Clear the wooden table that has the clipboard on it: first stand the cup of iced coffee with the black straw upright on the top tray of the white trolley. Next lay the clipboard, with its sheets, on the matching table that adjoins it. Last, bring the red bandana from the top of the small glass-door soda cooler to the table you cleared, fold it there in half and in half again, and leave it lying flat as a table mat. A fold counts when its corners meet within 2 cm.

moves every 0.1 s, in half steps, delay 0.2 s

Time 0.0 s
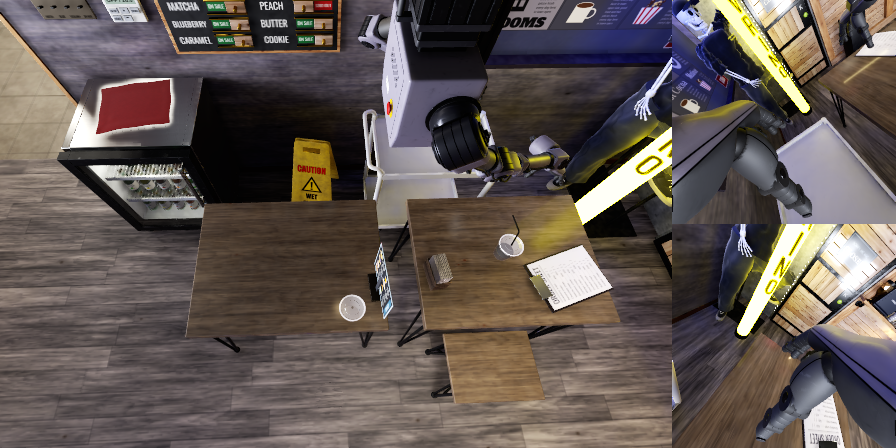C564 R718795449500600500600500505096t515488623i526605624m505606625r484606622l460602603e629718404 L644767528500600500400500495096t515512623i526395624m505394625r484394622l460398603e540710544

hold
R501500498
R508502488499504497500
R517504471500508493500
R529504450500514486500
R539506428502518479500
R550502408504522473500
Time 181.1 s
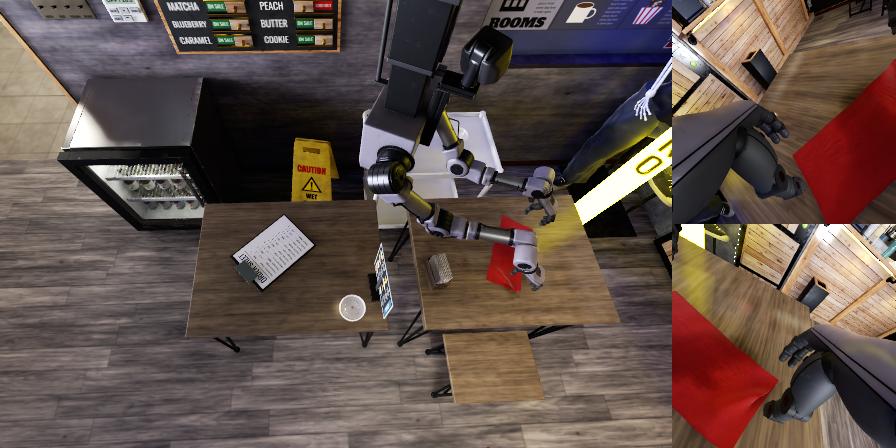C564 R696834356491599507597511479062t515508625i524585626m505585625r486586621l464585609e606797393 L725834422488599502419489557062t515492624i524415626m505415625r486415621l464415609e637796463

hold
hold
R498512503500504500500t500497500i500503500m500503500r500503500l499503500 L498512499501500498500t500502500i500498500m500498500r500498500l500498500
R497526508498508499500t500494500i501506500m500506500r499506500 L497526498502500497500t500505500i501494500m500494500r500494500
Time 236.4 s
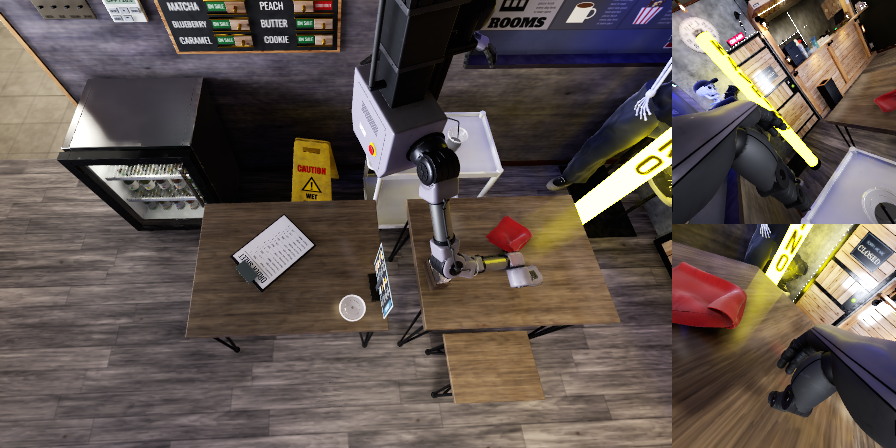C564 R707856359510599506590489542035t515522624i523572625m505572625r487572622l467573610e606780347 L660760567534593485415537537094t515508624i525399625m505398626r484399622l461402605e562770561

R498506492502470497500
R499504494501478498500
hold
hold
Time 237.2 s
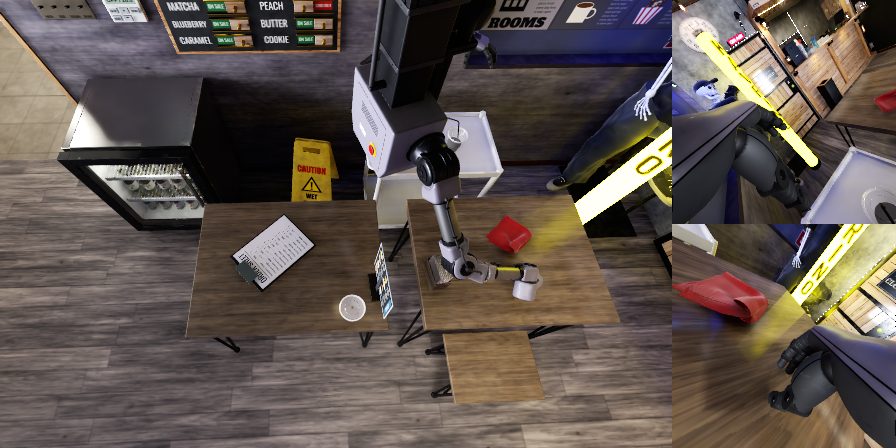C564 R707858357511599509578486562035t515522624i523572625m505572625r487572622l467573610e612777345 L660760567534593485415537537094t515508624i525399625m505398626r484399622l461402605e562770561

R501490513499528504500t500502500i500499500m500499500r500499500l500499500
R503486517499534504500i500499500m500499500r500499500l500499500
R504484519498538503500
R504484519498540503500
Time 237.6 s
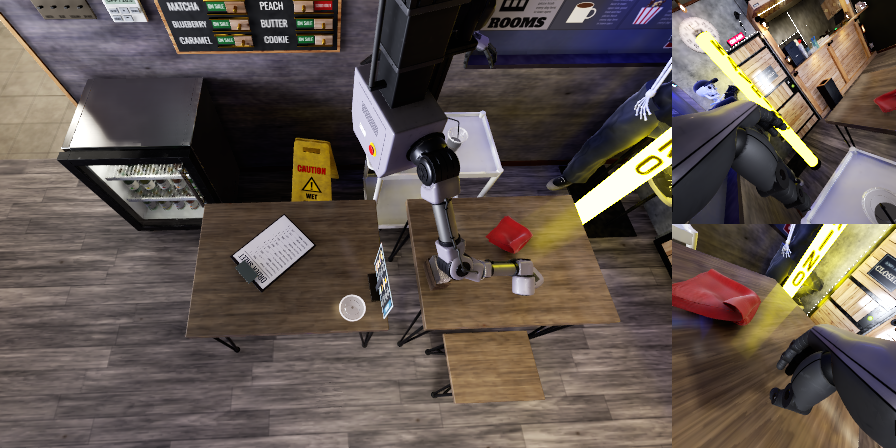C564 R707856359510599507587488547029t515526624i522569625m505570625r487570622l467571610e608779346 L660760567534593485415537537094t515508624i525399625m505398626r484399622l461402605e562770561

R504486519499540504500
R505484518499538504500
R503484517498538503500
R503486517498540503500
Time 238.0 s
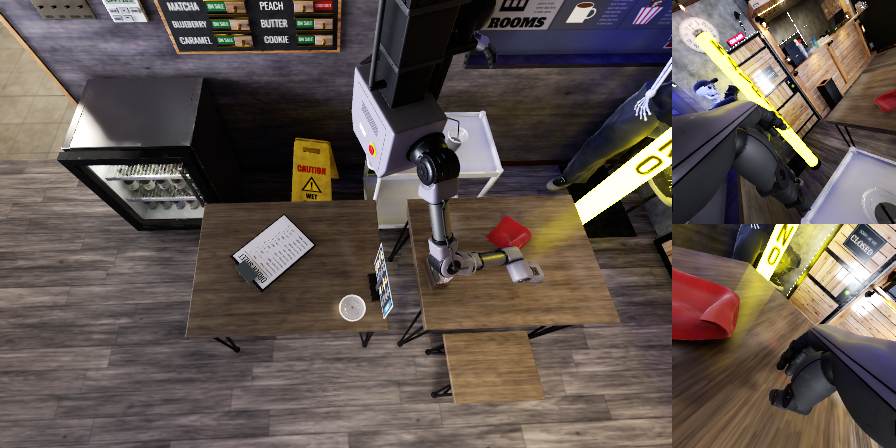C564 R708852363508600504597492522029t515525624i522569625m505569625r487569622l467570610e603784351 L660760567534593485415537537094t515508624i525399625m505398626r484399622l461402605e562770561

R501488520499540504500
R503488521499538504500
R503488521498538503500
R499490526498538503500
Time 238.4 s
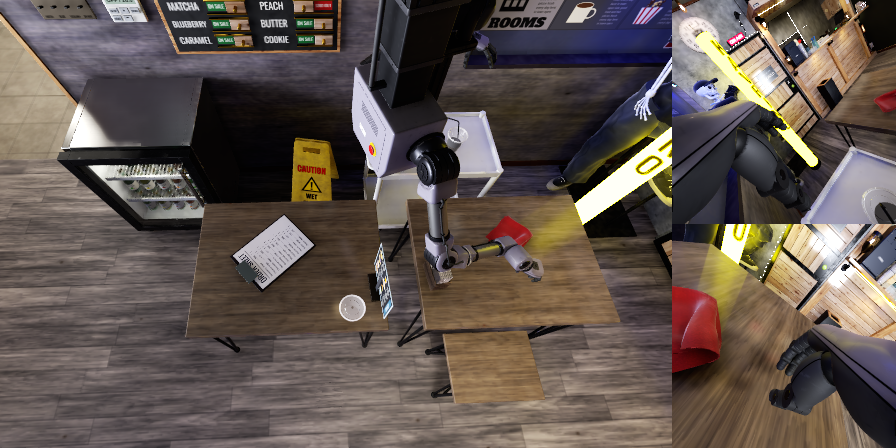C564 R708850366505600501600495495029t515525624i522569625m505569625r487569622l467570610e601788358 L660760567534593485415537537094t515508624i525399625m505398626r484399622l461402605e562770561

R494490549497536501500
R488488571497534498500
R483492590498534496500
R479496592498532496500
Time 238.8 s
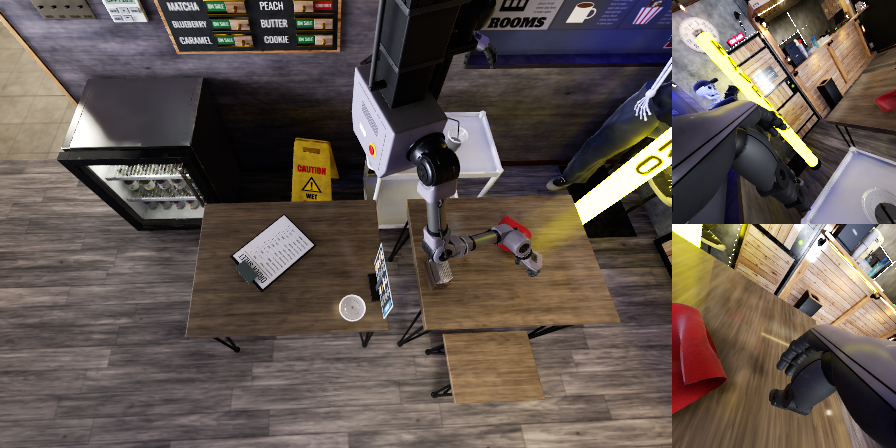C564 R707847376505600498595495469029t515525624i522569625m505569625r487569622l467570610e601794371 L660760567534593485415537537094t515508624i525399625m505398626r484399622l461402605e562770561

R478500589498530496500
R478500589496530495500
R478500589496530495500
R478502589498530496500
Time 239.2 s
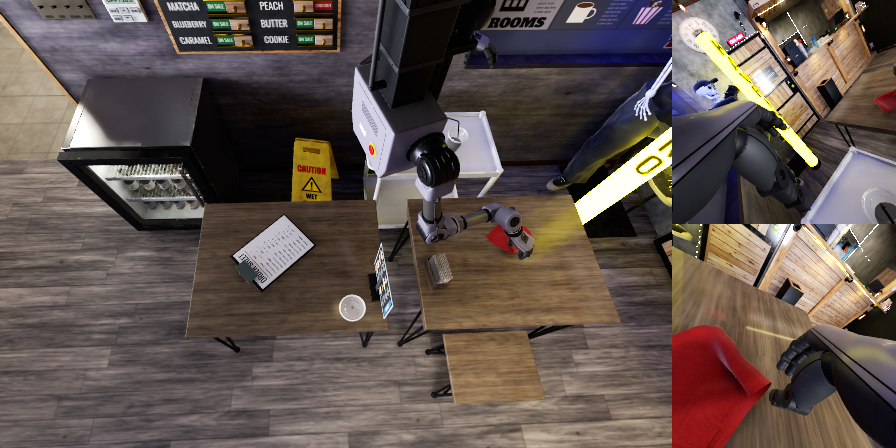C564 R703847394507600495585491448029t515525624i522569625m505569625r487569622l467570610e598798392 L660760567534593485415537537094t515508624i525399625m505398626r484399622l461402605e562770561

R485514569499522497500
R490526547499514497500
R495530521498506499500
R497526505500502500500
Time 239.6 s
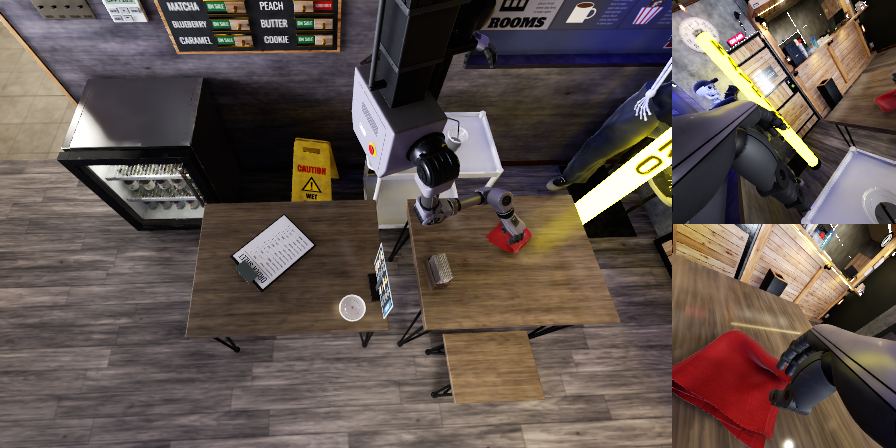C564 R700849409509599493575488435029t515525624i522569625m505569625r487569622l467570610e598797407 L660760567534593485415537537094t515508624i525399625m505398626r484399622l461402605e562770561

R498516499
hold
hold
hold
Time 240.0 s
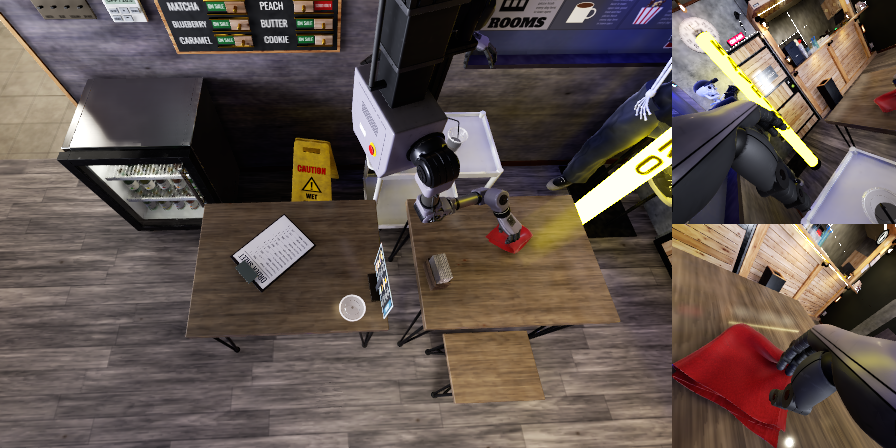C564 R700853409509599492574488434029t515525624i522569625m505569625r487569622l467570610e598797408 L660760567534593485415537537094t515508624i525399625m505398626r484399622l461402605e562770561

R501518498
R504536498
R504540498
R505532496
R502518497
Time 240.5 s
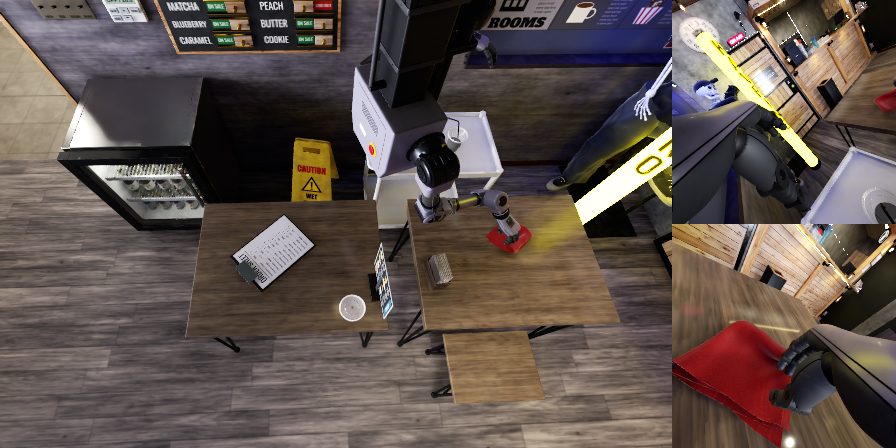C564 R700857409509599493575489434029t515525624i522569625m505569625r487569622l467570610e600797408 L660760567534593485415537537094t515508624i525399625m505398626r484399622l461402605e562770561

R501508498
hold
hold
hold
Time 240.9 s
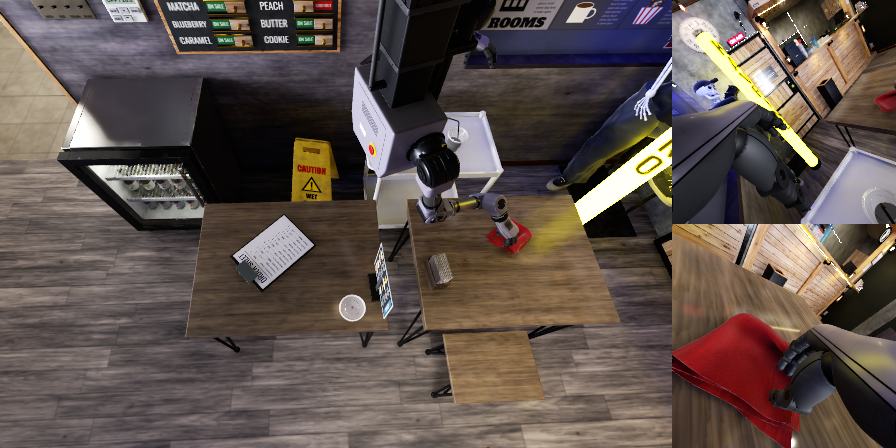C564 R700861409509599493575488434029t515525624i522569625m505569625r487569622l467570610e601797407 L660760567534593485415537537094t515508624i525399625m505398626r484399622l461402605e562770561

hold
R500504500
hold
R500506500
hold
R498504499
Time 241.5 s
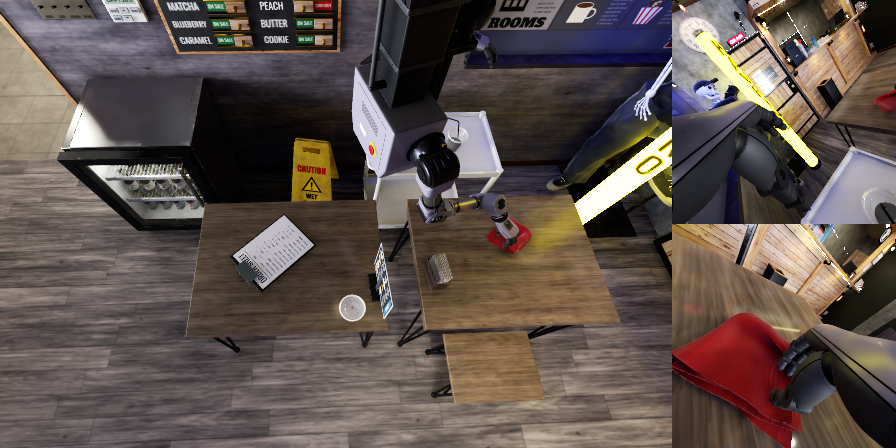C564 R701861409509599493575488434029t514525624i522569625m505569625r487569622l467570610e601797407 L660760567534593485415537537094t515508624i525399625m505398626r484399622l461402605e562770561

R498504499
hold
Rm500501500
hold
Rt501498500i500502500m500503500r500502500l500501500
R501504498t501494500i501506500m500507500r499506500l499505500
R503504495501500503500t501489500i501509500m500511500r499509500l498508500
R504504493t501484500i501510500m500514500r499510500l498510500
R503504495t501480500i501510500m500516500r499511500l498509500
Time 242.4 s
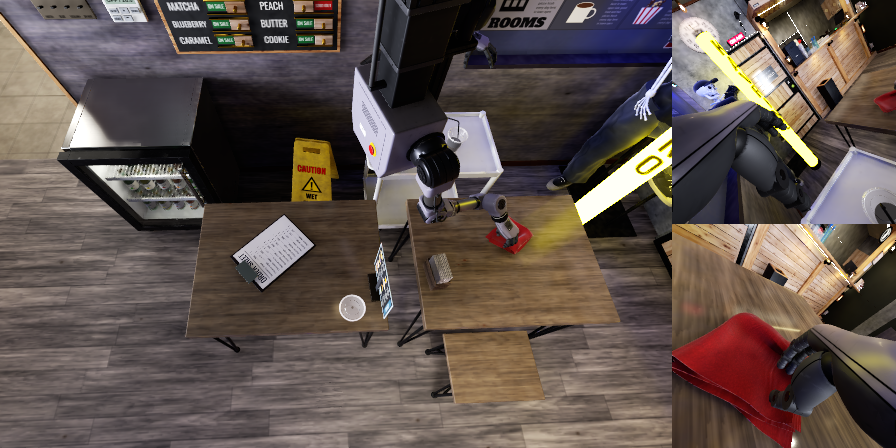C564 R701861408508599493575489434038t515522624i523574625m505575625r487574622l466575610e602797407 L660760567534593485415537537094t515508624i525399625m505398626r484399622l461402605e562770561

R501504498502500501500t501478499i501510500m500517499r499511500l498510500
R501504498t501477498i501511500m500515499r499511500l498509499
R502506497t500477497i501511500m500510499r499510500l498508498
R502504497t500479496i501511500m500505500r499510500l498508497
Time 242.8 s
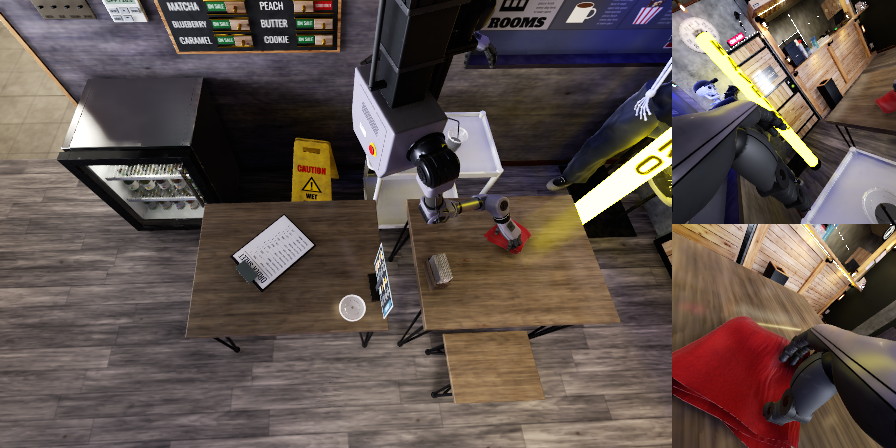C564 R702861407507600494575491434076t516501624i524588626m505596624r486588622l463589609e603796406 L660760567534593485415537537094t515508624i525399625m505398626r484399622l461402605e562770561

R502504497t500483496i501508500m500505501r499510500l498508496
R502502497t500486494i501507500m500506501r499509500l498508496
R505500496498500499500t500492496i501507499r499508500l499506497
R505502496498500496500t500498499l499505497
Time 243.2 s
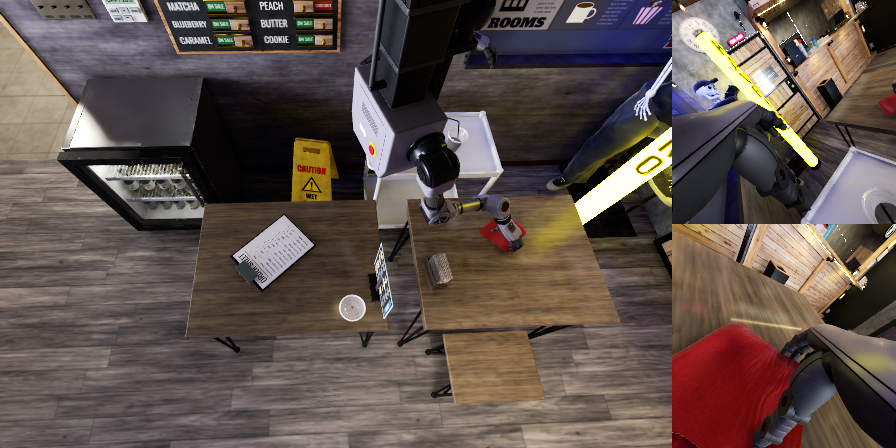C564 R703861406507600494575491434096t516478619i525601626m505604625r484602622l461597606e604796406 L660760567534593485415537537094t515508624i525399625m505398626r484399622l461402605e562770561

R505502496t499509504m500501500
R505502496497500498500t499512506
R505502496t499514506
R503504495t500514505
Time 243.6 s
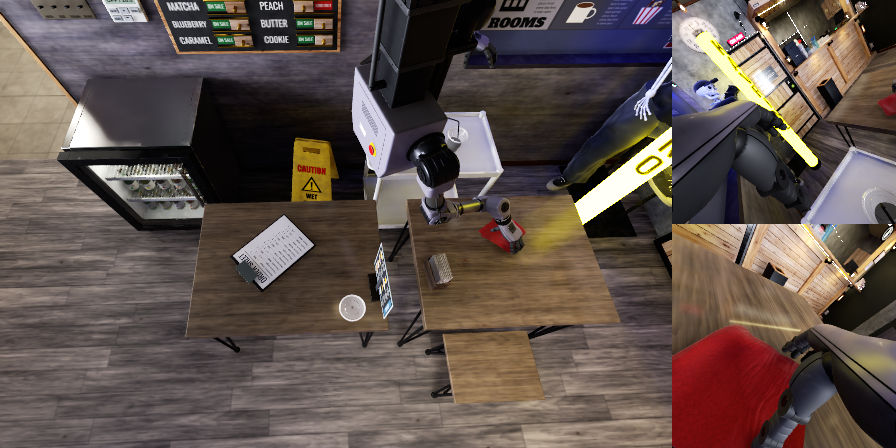C564 R704861406509599493575489434096t515478619i526605625m505606625r484606622l461599605e605796406 L660760567534593485415537537094t515508624i525399625m505398626r484399622l461402605e562770561

R503506492t501514505
R506504492500500500500t501513504
R506504492502500501500t501513504
R504504493t502513504
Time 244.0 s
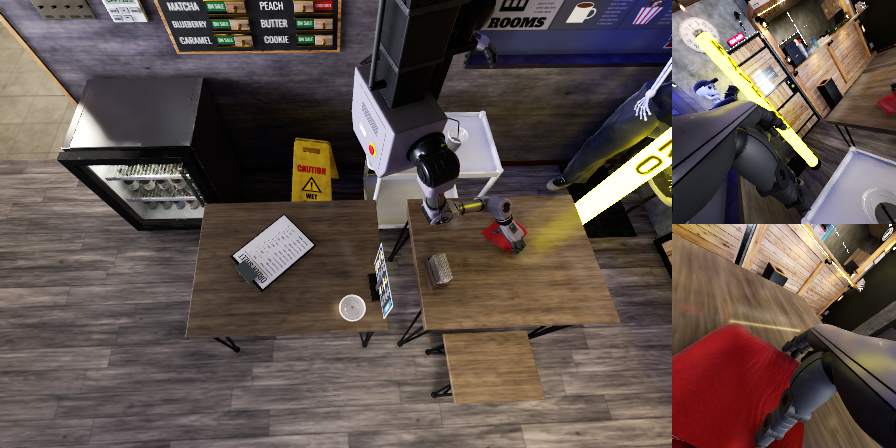C564 R705861405508599493575490434096t514484622i526605625m505606625r484607622l461599605e606796405 L660760567534593485415537537094t515508624i525399625m505398626r484399622l461402605e562770561

R504504493500502500500t502511503
R504504493500500500500
R504504493501500503500
R504504493501500503500t502507502
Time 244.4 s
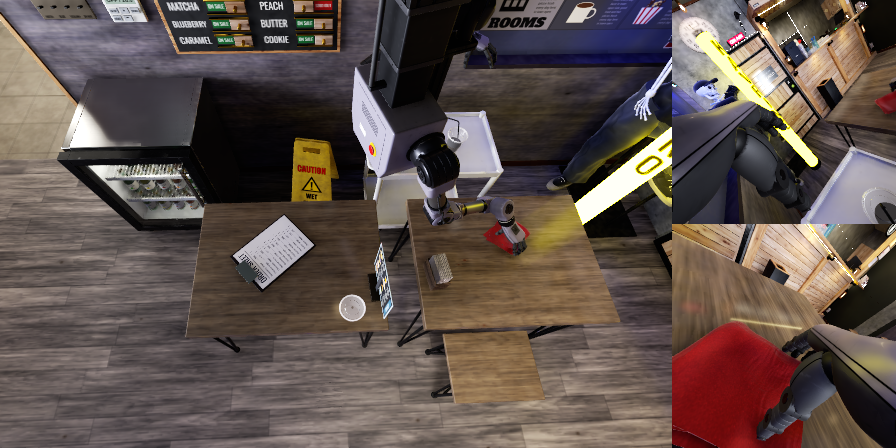C564 R706861404506600495575492434096t515490624i526605625m505606625r484607622l461599605e607795404 L660760567534593485415537537094t515508624i525399625m505398626r484399622l461402605e562770561

R506504492501500503500t501505501
R506504492502500501500t501504501
R504504493502500501500t501503501
Rt500502501
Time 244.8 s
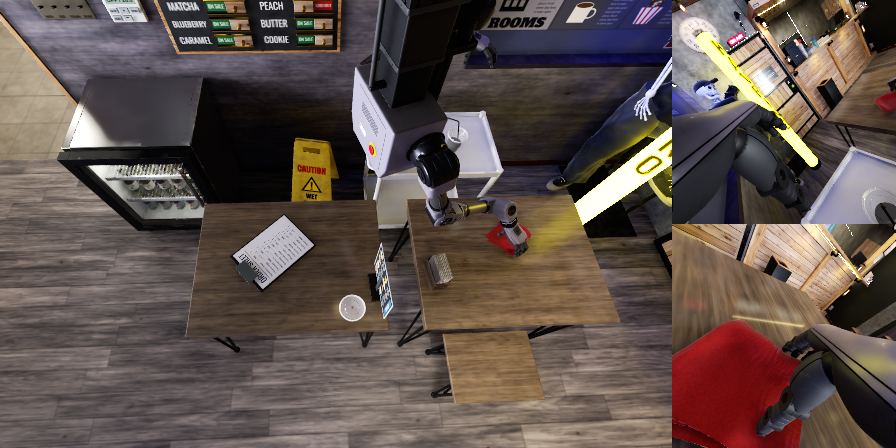C564 R707861403504600497575495434096t516492624i526605624m505606625r484607622l461599605e609795403 L660760567534593485415537537094t515508624i525399625m505398626r484399622l461402605e562770561

hold
Rt500502500
hold
Rt500501500
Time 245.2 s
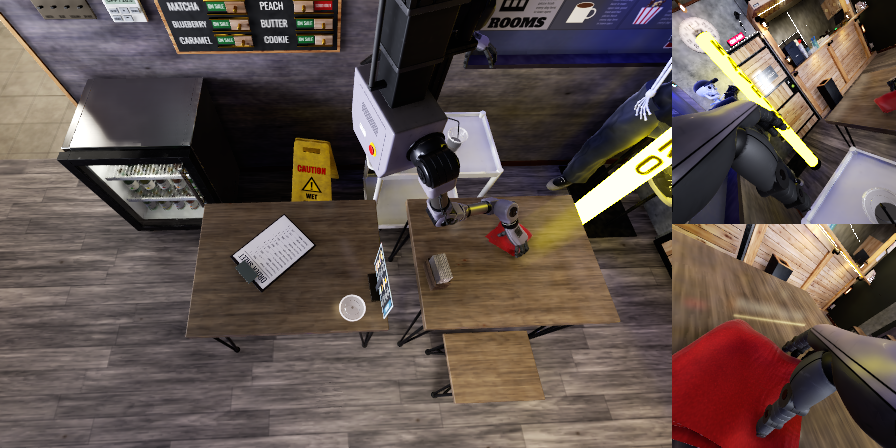C564 R708861402503600498575496434096t516491624i526605625m505606625r484607622l461599605e610795403 L660760567534593485415537537094t515508624i525399625m505398626r484399622l461402605e562770561

Rt499500500
R499496502t499499500
R500488500
R502470497t499498500
R503452492500500500500t500497499
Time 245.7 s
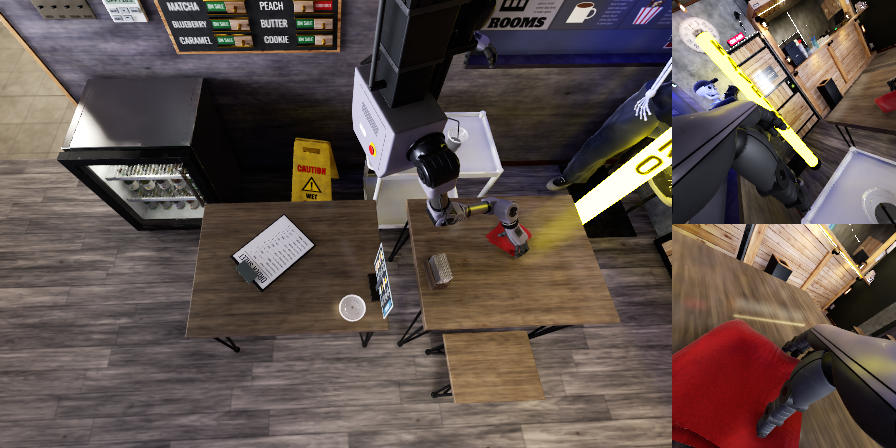C564 R708861403503600497575496434096t516491624i526605624m505606625r484607622l461599605e609795403 L660760567534593485415537537094t515508624i525399625m505398626r484399622l461402605e562770561

R492448490502498501500
R473452487501496503500
R454466483501494503500
R440478481501494503500
